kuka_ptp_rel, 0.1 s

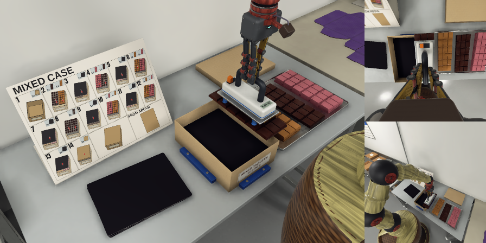R joints 7 -3 36 108 0 37 -7, 471 -53 254, 1 0 -100, 1 -100 0, 17. Torso joints 367. Base. Camera -6 545 778, 58 -43 -69, -60 -80 -1

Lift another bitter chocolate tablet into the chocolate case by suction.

PTP_REL {A1 -3.05, A2 -0.86, A3 -0.05, A4 0.63, A5 -0.11, A6 -0.27, A7 3.43}
GRIP(9.4)
